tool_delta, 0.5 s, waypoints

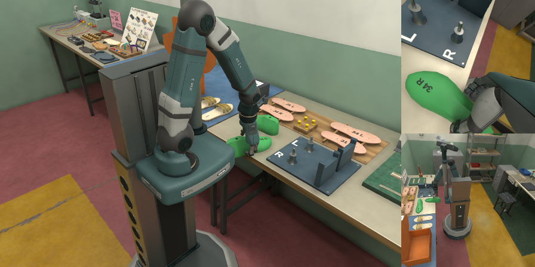R 157 702 979, -19 80 57, 25 60 -76, 64, tips 16 7 125, 24 86 125, 6 87 125. Base. Camera 748, -2 55 83, 100 4 0

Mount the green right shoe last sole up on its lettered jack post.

R551554383503539525517t499492500i500509500m500508501 B500500500
